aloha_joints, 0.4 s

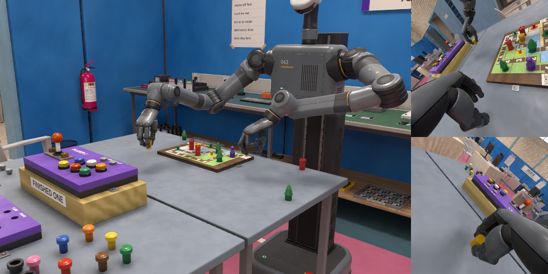R joints 18 42 -2 94 48 -71 -5, 627 -386 106, 2 1 -100, 96 27 2, 14, tips 17 32 123, 25 63 125, 6 62 124, -13 42 57. L joints 60 55 -88 132 26 -53 64, 424 -27 94, 1 -3 -100, -70 71 -3, 34, tips 16 -22 124, 26 -72 125, 6 -72 125, -13 -40 67. Torso joints 644. Base. Camera 1618 741 511, -74 -62 -25, -64 77 0
[1.055, 0.967, -1.541, 2.311, 0.449, -0.925, 1.112, 0.36, 0.016, -0.022, 0.124, 0.026, -0.072, 0.125, 0.006, -0.072, 0.125, -0.013, -0.040, 0.067, 0.321, 0.736, -0.043, 1.636, 0.839, -1.235, -0.095, 0.14, 0.017, 0.032, 0.123, 0.025, 0.063, 0.125, 0.006, 0.062, 0.124, -0.013, 0.042, 0.057, 0.644, 0.000, 0.000, 0.000]

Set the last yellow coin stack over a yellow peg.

[0.981, 1.176, -1.471, 2.306, 0.453, -0.894, 1.184, 0.35, 0.016, -0.021, 0.124, 0.025, -0.073, 0.125, 0.006, -0.072, 0.125, -0.013, -0.040, 0.067, 0.150, 0.782, 0.038, 1.849, 1.064, -1.308, -0.332, 0.00, 0.018, 0.043, 0.120, 0.025, 0.058, 0.123, 0.006, 0.057, 0.122, -0.013, 0.042, 0.057, 0.644, 0.000, 0.000, 0.000]
